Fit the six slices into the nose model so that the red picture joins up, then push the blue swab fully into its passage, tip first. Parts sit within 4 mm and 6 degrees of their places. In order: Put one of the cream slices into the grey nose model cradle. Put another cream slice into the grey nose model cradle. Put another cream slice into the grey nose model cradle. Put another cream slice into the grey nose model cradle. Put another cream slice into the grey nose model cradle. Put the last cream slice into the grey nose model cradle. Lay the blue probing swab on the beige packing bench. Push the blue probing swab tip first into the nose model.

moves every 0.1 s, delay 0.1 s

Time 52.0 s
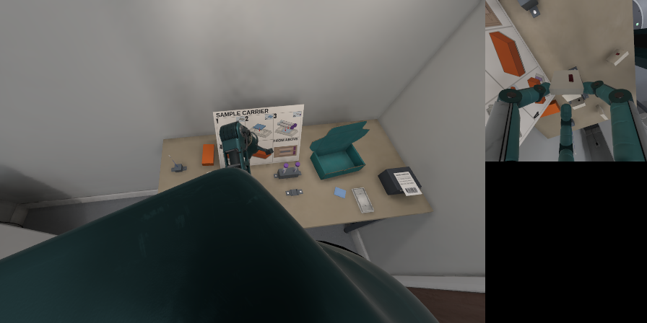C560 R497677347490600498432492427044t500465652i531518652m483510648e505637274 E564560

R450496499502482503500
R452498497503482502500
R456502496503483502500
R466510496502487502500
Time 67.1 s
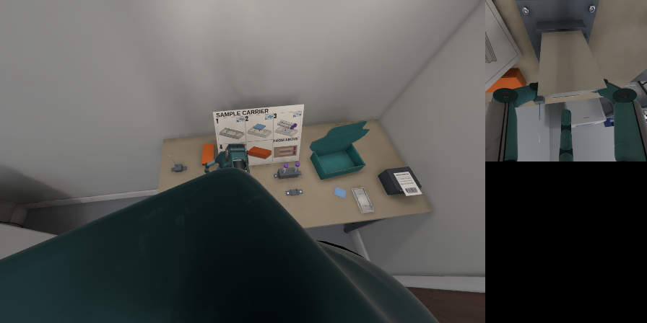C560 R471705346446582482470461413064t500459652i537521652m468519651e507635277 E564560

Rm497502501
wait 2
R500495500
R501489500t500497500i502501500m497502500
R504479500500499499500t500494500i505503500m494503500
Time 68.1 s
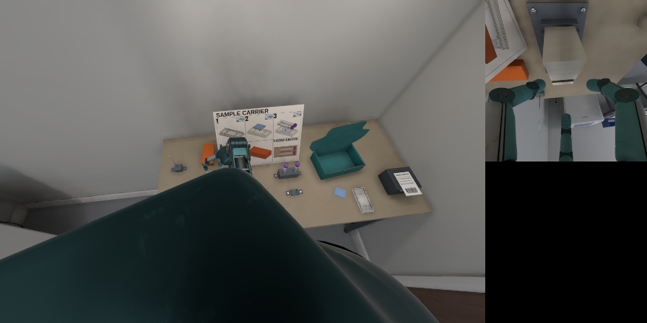C560 R476690345449585483471465411077t500453652i540523652m460523652e509638273 E564560

R528453491504494496500
R528454489504494495500
R527454487504494495500
R525456484503494496500
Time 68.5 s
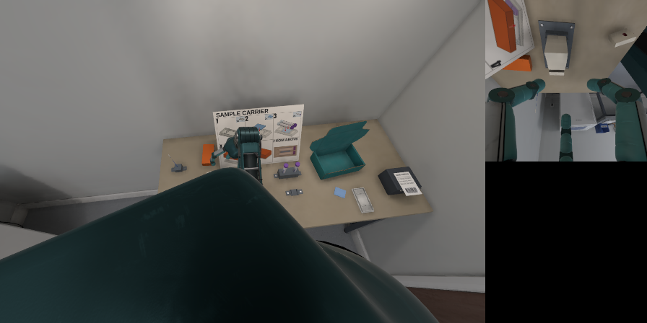C560 R487671341456589486476474407077t500453652i541523652m459523652e512639271 E564560

R522461483503495496500
R516471485503495496500
R510482488502496497500
R504491494
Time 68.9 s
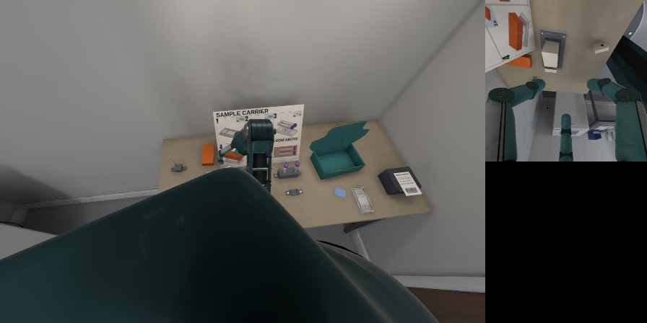C560 R495657335461592488480480404077t500453652i541523652m459523652e514639271 E564560

R501497498
hold
hold
R500502500
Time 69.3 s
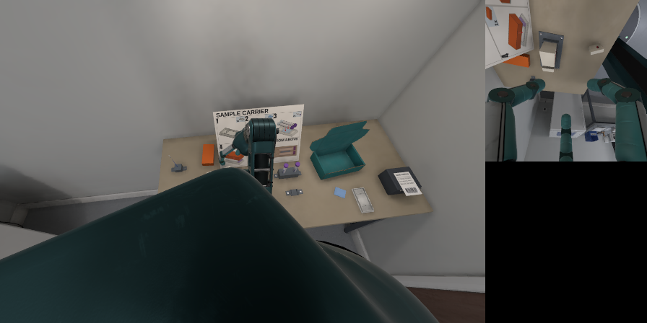C560 R496655334463592488482480404077t500453652i541523652m459523652e515639271 E564560

R500506500e500506500
R500512500e500513501
R500519500e500519501
R500524501e500522499
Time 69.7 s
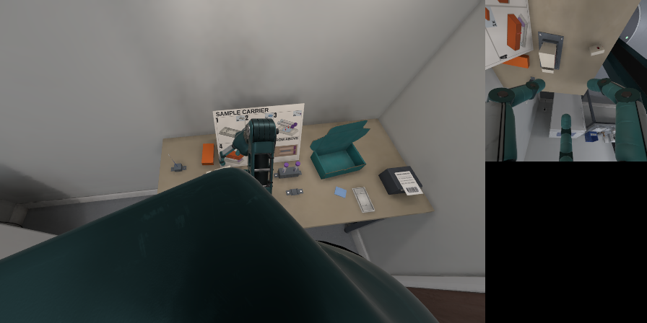C560 R496655334463592488482480404077t500453652i541523652m459523652e515640271 E564560

R500528500e500523497
R501525500e500522498
R500521499e500521499
R500520500e500521500
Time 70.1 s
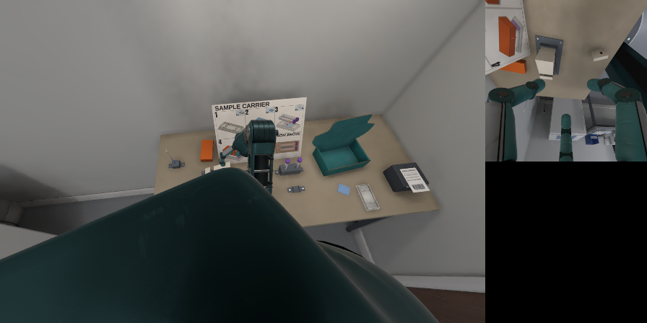C560 R496657334463592488482480404077t500453652i541523652m459523652e515640270 E564560

R500521500e500521500
R500520500e500521501
R500521500e500521500
R500521500e500521500
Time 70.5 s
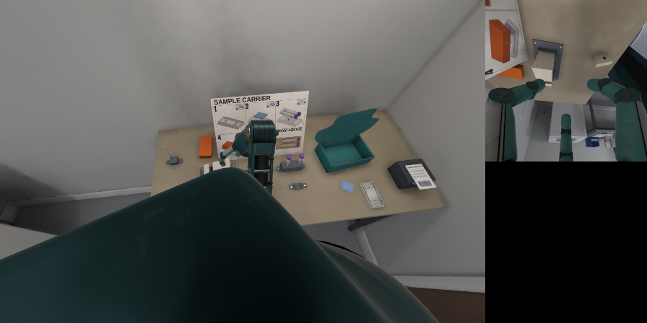C560 R496657334463592488482480404077t500453652i541523652m459523652e515640270 E564560

R500520500e500521501
R500520500e500521501
R500521500e500521500
R500521500e500521500
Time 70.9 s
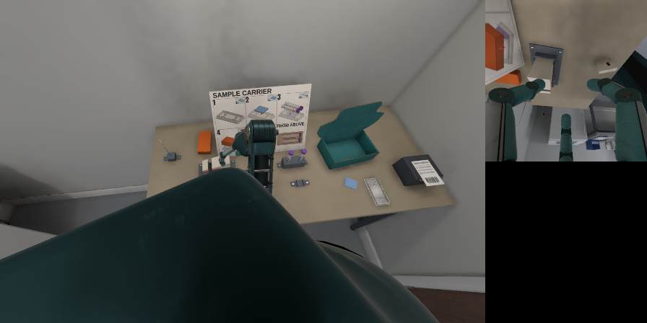C560 R496657334463592488482480404077t500453652i541523652m459523652e515640270 E564560

R500517500e500520502
R500510500e500516504
hold
hold
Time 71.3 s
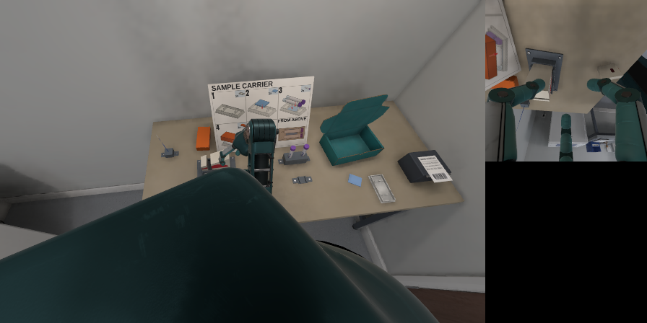C560 R496655334463592488482480404077t500453652i541523652m459523652e515639271 E564560

R500500500
hold
hold
R501500493501498500500
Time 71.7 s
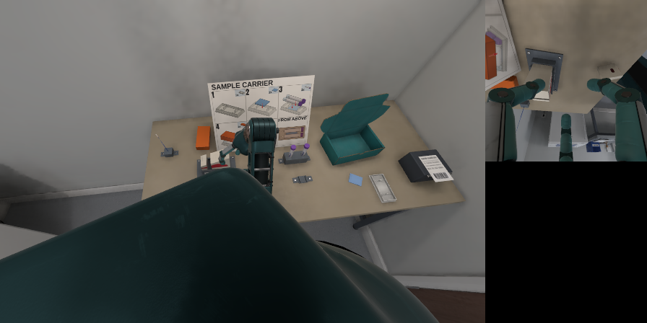C560 R496655334463592488482480404077t500453652i541523652m459523652e515639271 E564560

R501499485503496499500
R499500472504492498500
R495503460504489497500
R493511453503489496500
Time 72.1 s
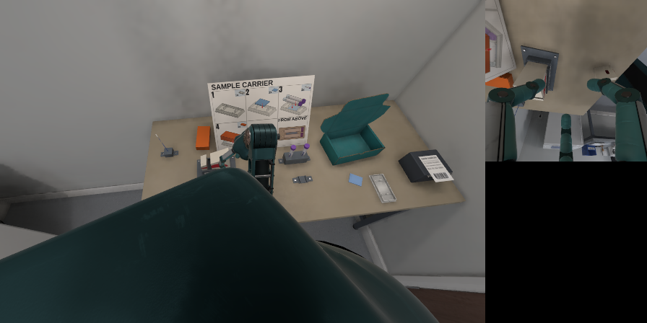C560 R496655328465593489487484402077t500453652i541523652m459523652e514641266 E564560

R492517452501490495500
R492521454500491494500
R493521459500492494500
R496516470500494496500
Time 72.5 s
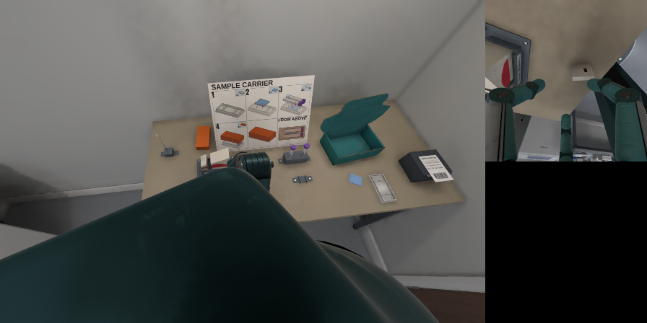C560 R493662306475596487502487401077t500453652i541523652m459523652e513647243 E564560

R498510482499496498500
R499505492
R499503497
R499501498500500500500
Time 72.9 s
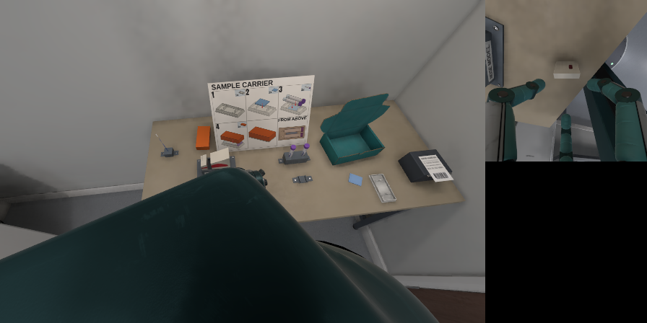C560 R493666299478597486507487401077t500453652i541523652m459523652e514647237 E564560

hold
hold
hold
hold
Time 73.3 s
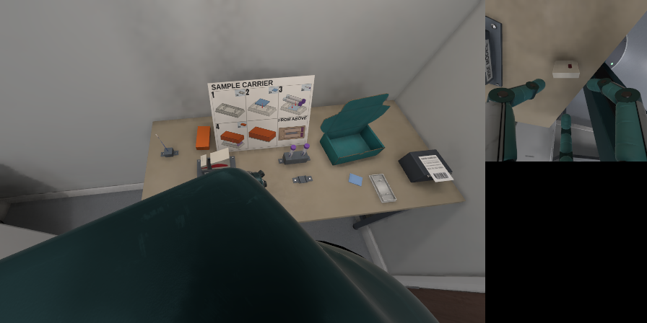C560 R492666299478597486507487401077t500453652i541523652m459523652e514647237 E564560

R500504501
R500508500
R500513500
R500516500t500503500i498499500m502499500
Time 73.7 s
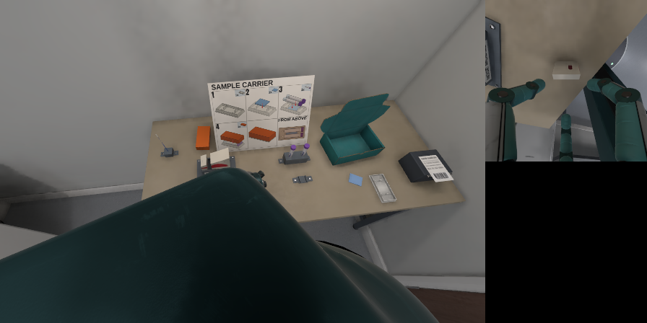C560 R492668298478597486507487401077t500453652i541523652m459523652e514647235 E564560

R501517500t500508500i493496500m507496500
R501516500t500512500i490494500m510494500
R500512500t500512500i490494500m510494500
R500508500t500501500i498499500m502499500
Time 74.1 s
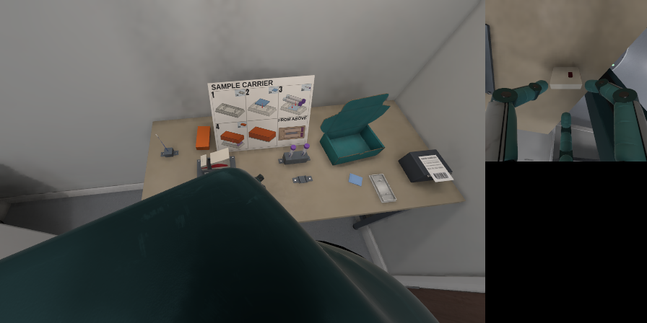C560 R493675299478597486507487401061t500462652i534520653m466520652e515647231 E564560

R500504500t500504499i494497498m505497499
Rt500508497i489493496m509495497
Rt500511497i486492496m513493496
hold
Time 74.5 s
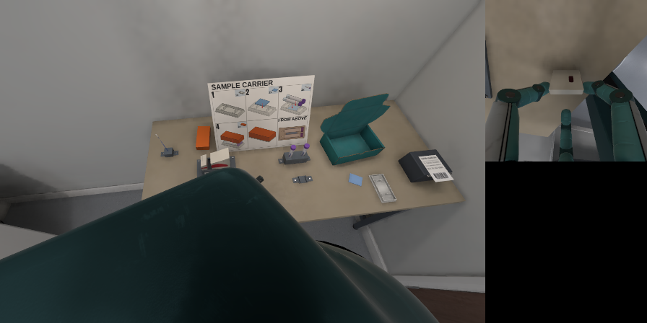C560 R493676299478597486507487401051t500464652i531518652m474515651e515647231 E564560

R500499500t500512497i486492496m507496498
R500495500
R499489501
R496480506500501500500
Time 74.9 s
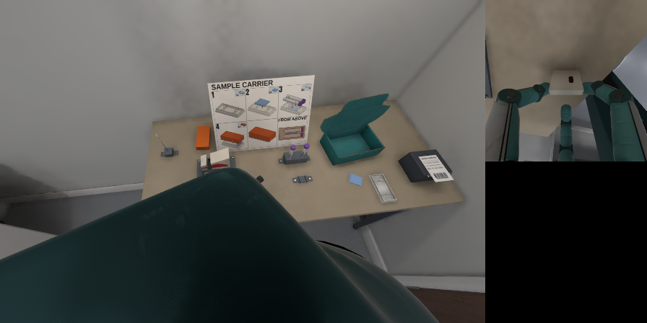C560 R492675299478597486507487401044t500465652i531518652m482510648e515647232 E564560

R493473513499503501500
R487468524500505502500
R482467532500507502500
R478467536500508502500
